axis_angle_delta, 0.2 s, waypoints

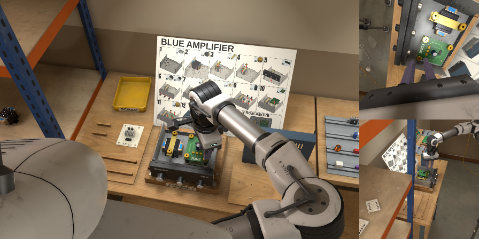R 645 -100 117, 1 0 -100, 86 51 1, 23. Base. Camera 75 -190 961, 61 17 -77, 21 -98 -4

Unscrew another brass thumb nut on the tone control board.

position: 0.1 0.0 -1.2
